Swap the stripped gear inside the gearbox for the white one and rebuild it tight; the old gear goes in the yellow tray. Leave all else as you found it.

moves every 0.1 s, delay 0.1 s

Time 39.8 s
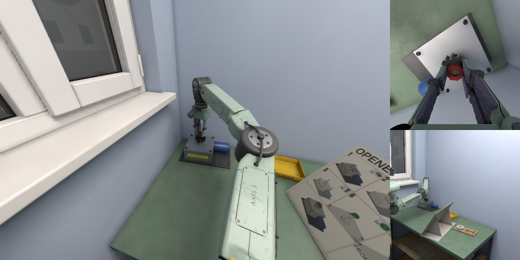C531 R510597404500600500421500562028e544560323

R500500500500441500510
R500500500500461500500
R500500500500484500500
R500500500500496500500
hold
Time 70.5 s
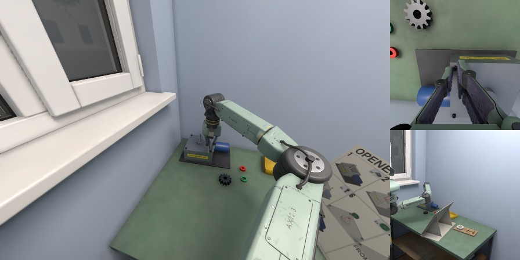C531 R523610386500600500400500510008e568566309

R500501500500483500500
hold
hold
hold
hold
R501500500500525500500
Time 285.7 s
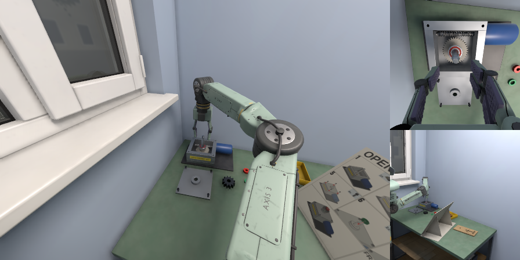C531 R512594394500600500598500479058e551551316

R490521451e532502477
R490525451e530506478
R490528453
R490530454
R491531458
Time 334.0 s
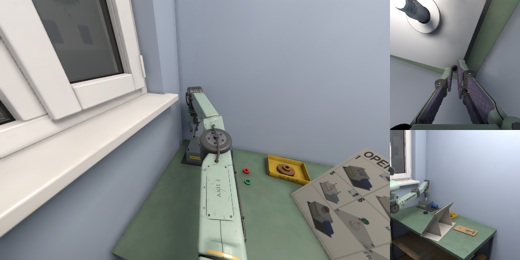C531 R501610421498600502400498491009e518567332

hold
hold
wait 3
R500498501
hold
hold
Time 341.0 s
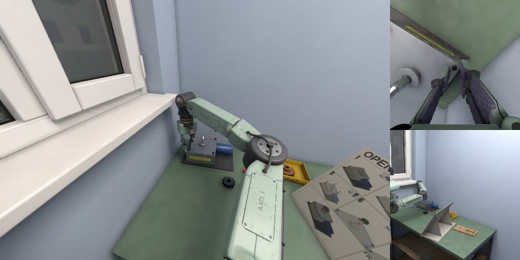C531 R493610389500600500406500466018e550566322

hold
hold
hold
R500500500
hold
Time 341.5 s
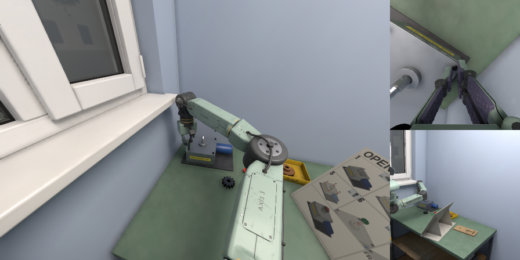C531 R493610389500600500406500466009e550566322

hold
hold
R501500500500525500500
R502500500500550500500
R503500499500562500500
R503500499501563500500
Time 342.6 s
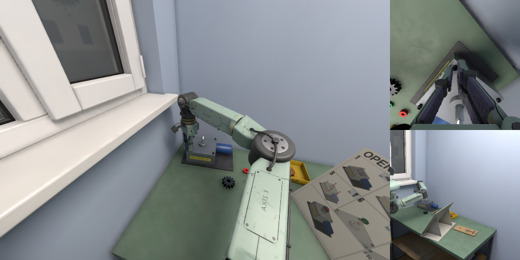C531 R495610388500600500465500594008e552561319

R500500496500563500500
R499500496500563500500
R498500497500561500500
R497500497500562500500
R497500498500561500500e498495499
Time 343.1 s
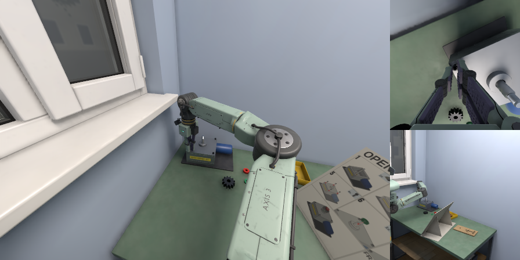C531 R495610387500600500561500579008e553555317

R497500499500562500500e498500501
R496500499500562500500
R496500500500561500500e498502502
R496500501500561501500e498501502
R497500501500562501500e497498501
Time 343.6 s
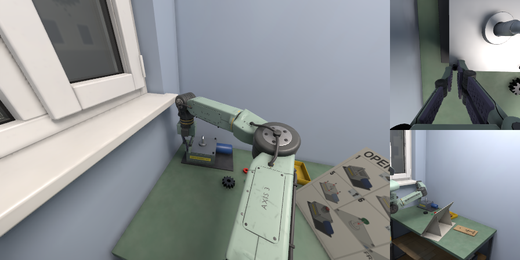C531 R494609386500600500595500470008e551553317

R497500502500563500500e498502502
R498500503500563500500
R498500503500558500508
R499500502500539500500
R500500501500516500500
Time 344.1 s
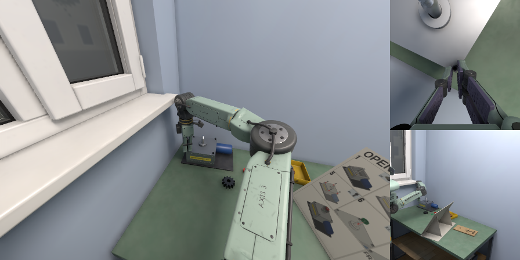C531 R492610388500600500519500402011e550552318

hold
R500500500
hold
hold
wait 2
R501500499500475500500
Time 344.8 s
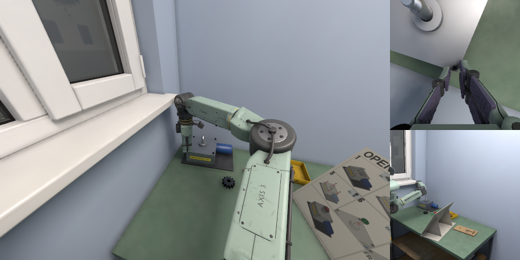C531 R492610388500600500513500401017e549552318

R502500497500451501500
R502501497500439501500
R502501497500438500500
R502500498500438500500
R503500499500439500500
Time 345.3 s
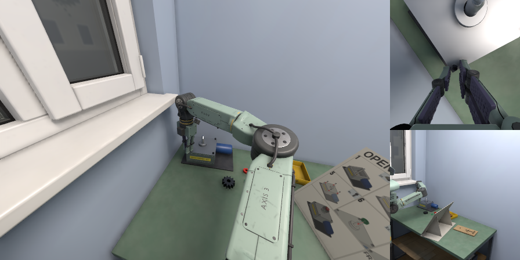C531 R493610386500600500579500439016e552556318

R504500500500438500500
R504500500500438500500
R503500501500437500500
R503500502500437500500
R502500503500437500500
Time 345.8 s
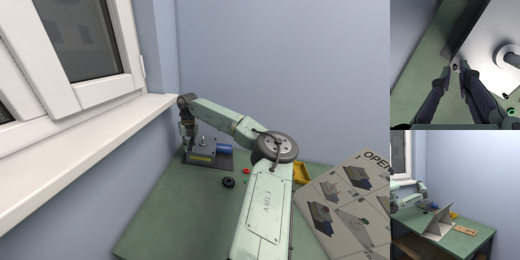C531 R495610386500600500594500533016e553561319

R502500502500437500500
R501500503500438500500
R501500503500439500500
R499500503500438500500
R499500503500437500500
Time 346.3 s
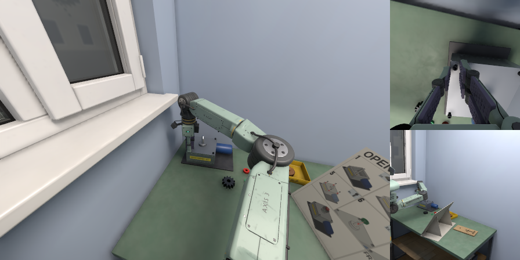C531 R496610388500600500500500600016e553565320

R498500503500438500500e497499501
R498501503500437500500
R497500502501439500500
R497500501501437500500
R497500501500437500500
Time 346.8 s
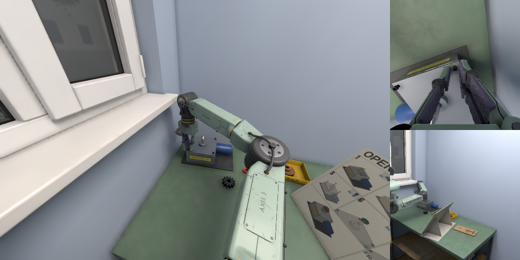C531 R495610389500600500410500544016e552566321

R496500500500441500491
R497500500500461500500
R500500500500484499500
hold
R500500500500499500500
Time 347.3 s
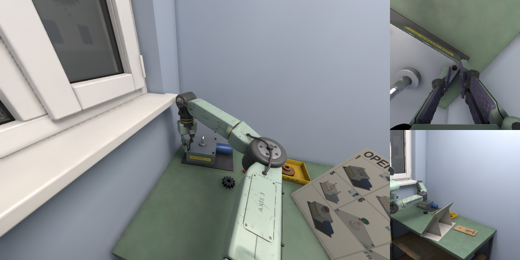C531 R493610389500600500406500467016e551568322

hold
hold
hold
hold
R501500500500525500500
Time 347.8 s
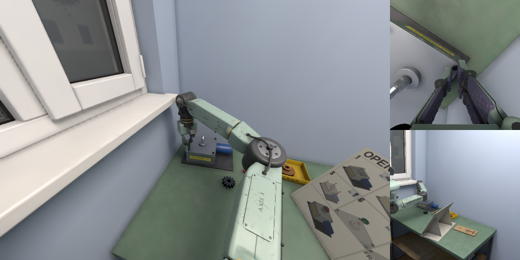C531 R493610389500600500406500466009e551568322

R503500500500550500500
R503500499500561500500
R503500499500561500500
R503500498500562500500
R502500497500561500500
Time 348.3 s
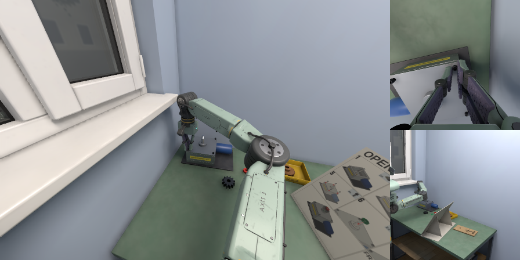C531 R495610389500600500410500543009e551566321

R502500497500562500500
R501500497500562500500
R500500496500562500500
R500500496500562500500
R499500497500562500500
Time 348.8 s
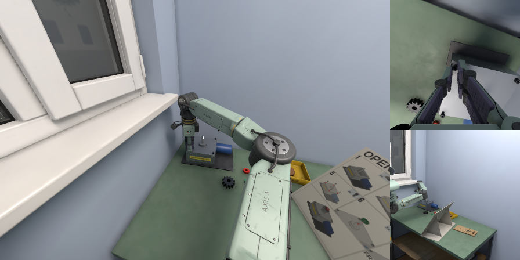C531 R496610388500600500510500600009e553562319

R498500497500562500500
R497500497500561500500
R497500498500561500500
R496500499500562500500
R496500499500562500500
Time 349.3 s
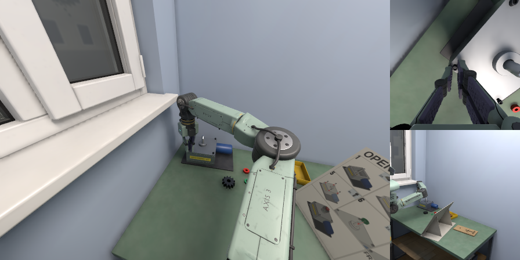C531 R495610386500600500594500535009e553557318

R496500500500562500500
R496500501500561500500e497499501
R497500502500562500500e497500502
R497500502500562500500e497498501
R498500503500561500500e498501501
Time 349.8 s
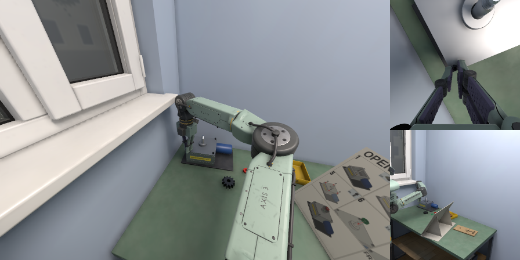C531 R493610387500600500573500432009e551554317

R498500503500559500507
R499500502500538500500
R500500501501517500500
hold
hold
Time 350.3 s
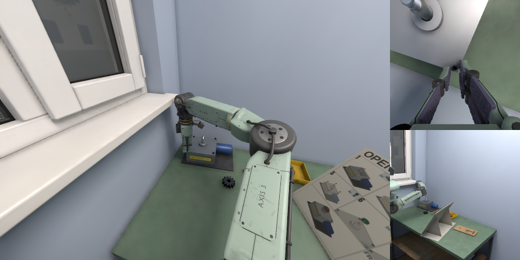C531 R492610388500600500513500401016e549552318

hold
R500500498499476500500
R501500497499453500500
R502500497500441500500
R503500498500440500500
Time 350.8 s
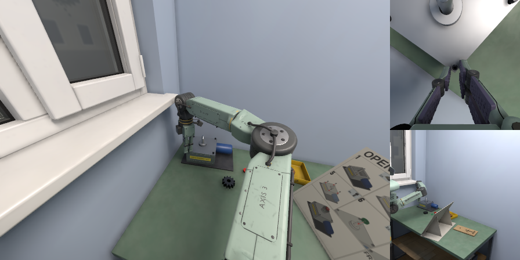C531 R492610387500600500543500410016e550554318

R502500498500440500500
R503501499500441500500
R503501499500440500500
R504500500500440500500
R503500501500441500500
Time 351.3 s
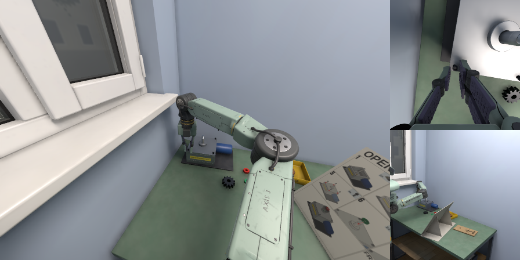C531 R494610386500600500600500495016e553559318

R503500502500441500500
R502500502500440500500
R502500502500440500500
R501500503500441500500
R501500503500441499500
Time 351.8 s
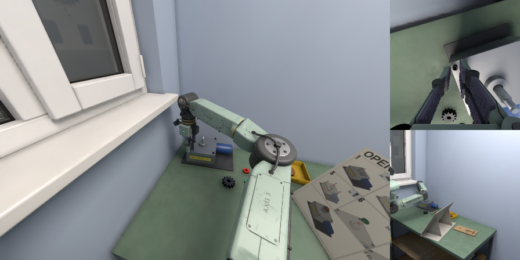C531 R495610387500600500552500585016e554563319

R500500503500441499500e497509504
R499500503500439500500
R499501503500440500500e498503502
R499500503500440500500e497492500
R498500502500441500500
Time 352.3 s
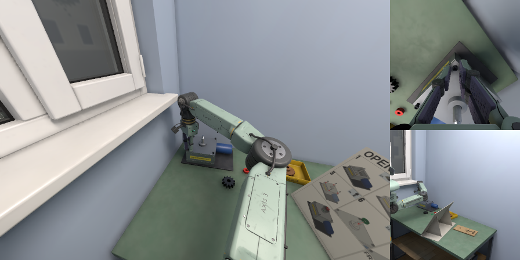C531 R495610389500600500441500581016e552567321

R497500502500440500500
R496500501500441500500
R497500500500441500500
R497500499500440500500
R497500500500445500491
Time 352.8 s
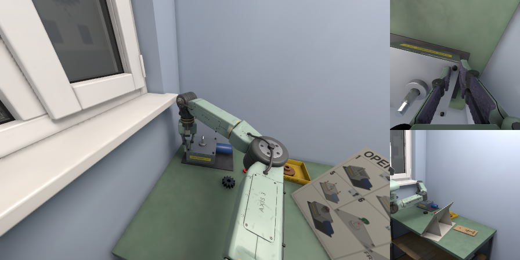C531 R494610389500600500401500487016e551567322

R498500500500464500500
R499500500500484499500
hold
hold
hold
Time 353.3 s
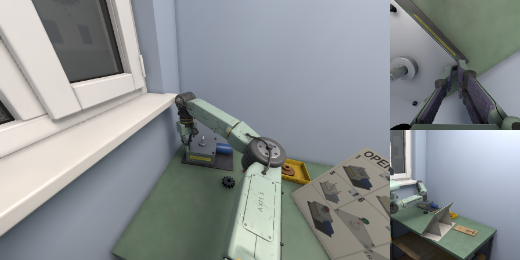C531 R493610389501600500416500446009e550568322

hold
R501500500500525501500
R503500501500550500500
R503500500500561500500
R503500499500562500500
R503500499500563500500
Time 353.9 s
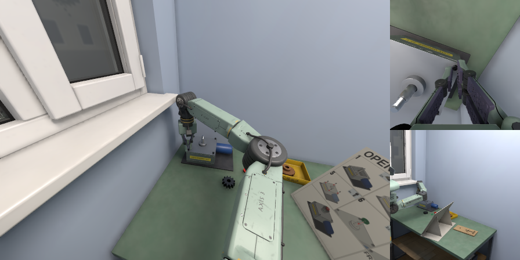C531 R494610390500600500400500498008e551567322

R503500498500562500500
R502500497500562500500
R502500497500562500500
R501500496500562500500
R500500496500562500500
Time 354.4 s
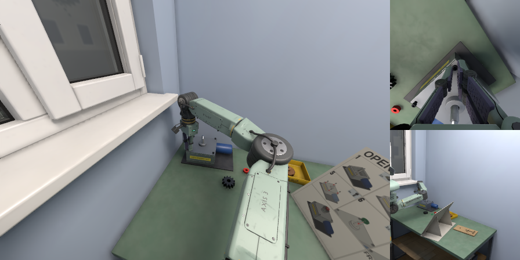C531 R495610389500600500455500589008e552563320

R499500496500562500500
R499500497500561500500
R498500497500563500500
R497500497500561500500
R497500498500562500500
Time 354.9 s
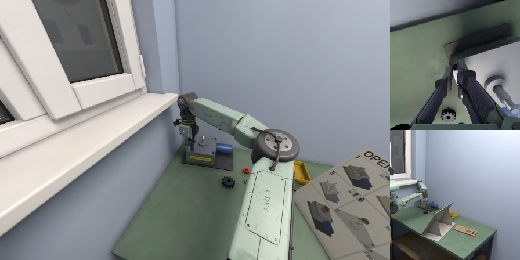C531 R495610387500600500561500579008e553558318

R496500499500563500500e498493498
R496500499500562500500e497493499
R496500500500562501500e496489498
R497500501500561501500e497497501
R497500502500561500500e498502502
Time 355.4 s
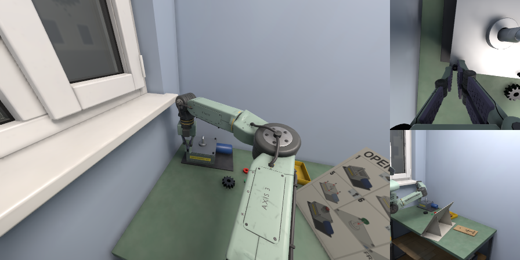C531 R494610386500600500598500480008e551553317

R497500502500562500500
R498500503500562500500e497501502
R499500503500562500500e498503502
R499500503500557500508
R500500502500538500500
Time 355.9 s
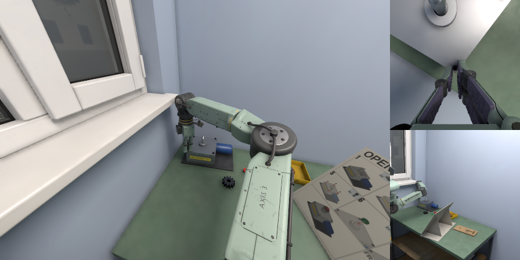C531 R492610387500600500525500403008e550554318

R500501501500517500500
hold
R500500500
hold
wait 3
R500500499500476500500
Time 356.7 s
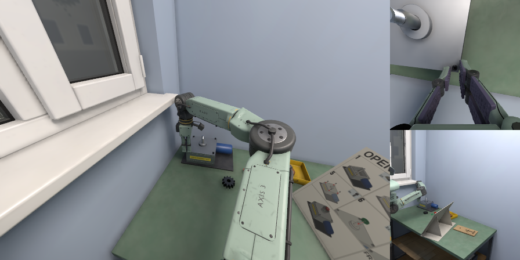C531 R492610388500600500491500400016e549552318

R500500497500451500500
R501500497500438500500
R502500497500439500500
R502500497500438500500
R503501498500438500500
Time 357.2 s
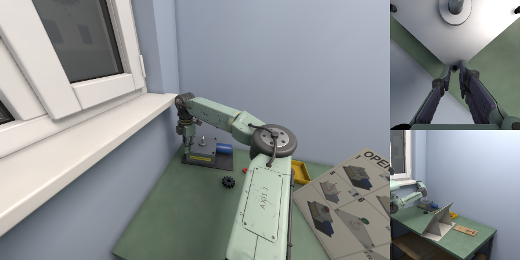C531 R493610387500600500555500416016e551556318

R503500499500438500500
R504500500500437500500
R504500500499437500500
R503501501499439500500
R502500502500437500500
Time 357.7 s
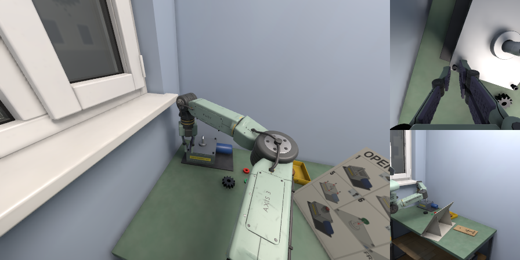C531 R495610386500600500597500523016e553561319

R502500502500437500500
R502500503500438500500
R501500503500439500500
R501500503500437500500
R500500503500438500500
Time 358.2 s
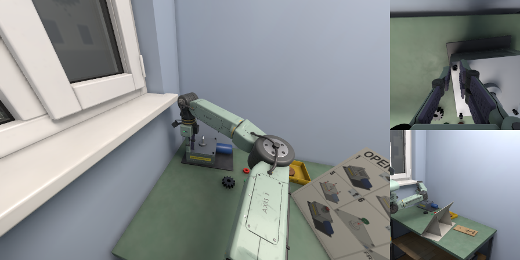C531 R496610388500600500522500598016e553565320

R499500503500438500500
R498500503500437500500e497496501
R497500503500438500500
R497500502500439500500
R497501501500437500500
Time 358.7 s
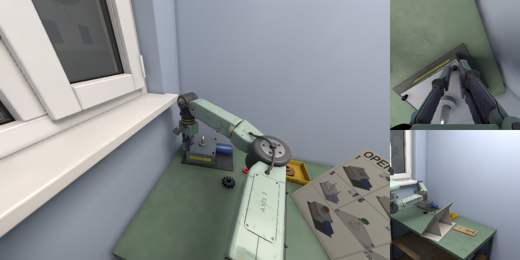C531 R495610389500600500422500563016e552566321

R497500501500439500500
R497500500500437500500
R497500499500441500491
R498500499500463500500
R499500500500484500500
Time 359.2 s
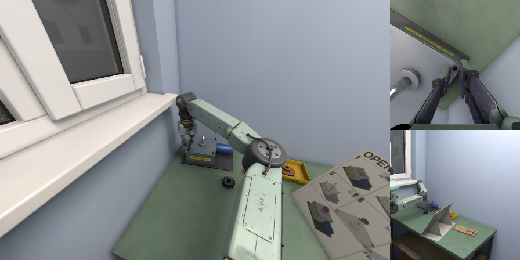C531 R493610389500600500409500459016e551569322

R500500500500496500500
hold
hold
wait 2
R501500500500525500500
R502500501500550500500
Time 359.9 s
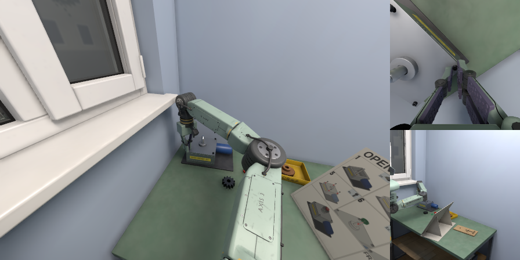C531 R493610389500600500416500446008e551569322

R503500500500562500500
R503500500500562500500
R503500499500562500500
R503500498500563500500
R502500497500563500500
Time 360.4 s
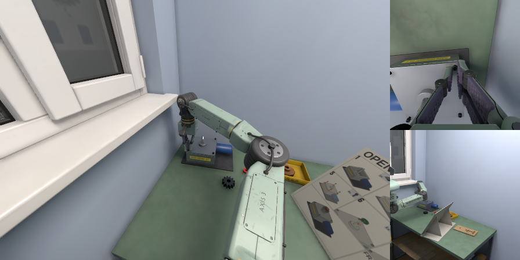C531 R495610389500600500409500541008e552566321

R502500497500561500500
R501500497500561500500
R500500496500563500500
R499500496500561500500
R499500497499562500500
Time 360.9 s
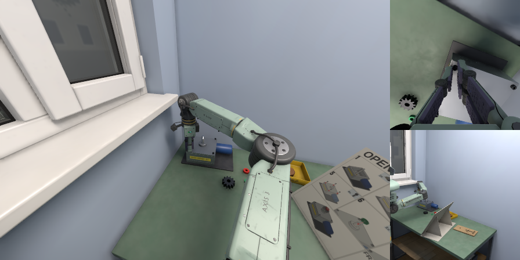C531 R496610388500600500498500600008e553562319

R498500497499562500500
R498500497500561500500
R497500498500562500500
R497500498500563500500
R496500499500563500500
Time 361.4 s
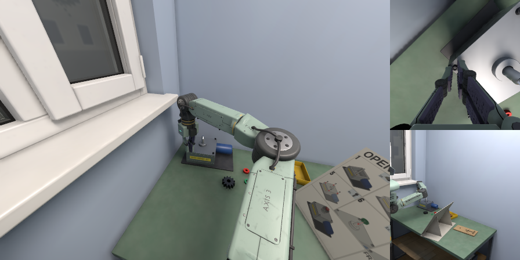C531 R495610386500600500589500546008e553557318

R496500500500561500500
R496500501500562500500e496497501
R497500501500561500500e498505503
R497500502500561500500
R498500503500562500500e496497501
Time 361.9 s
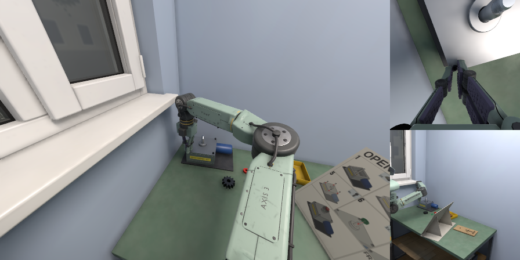C531 R493610386500600500586500449008e551554317

R498500503500563500500e498502502
R499500503500558500508
R500500502500537500500
R500501501500517500500
hold
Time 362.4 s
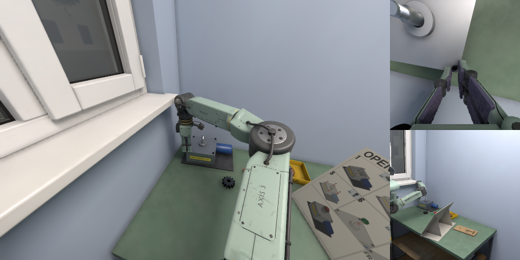C531 R492610388500600500494500400015e549553318

R500500500
hold
hold
R500500499500475500500
R501500497500450500500
R501500497500439500500
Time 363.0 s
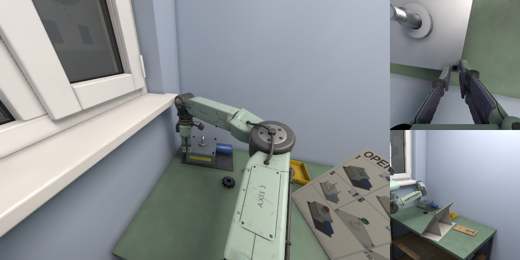C531 R492610388500600500503500400016e549553318

R502500497500438500500
R502501498500438500500
R503500498500439500500
R503500499500438500500
R504500499500437500500
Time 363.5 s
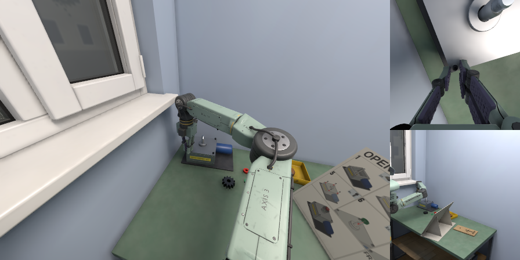C531 R493610386500600500590500457016e552559319

R504501500499439500500
R503500501499437500500
R502500502500437500500
R502500502500438500500
R502500503500438500500
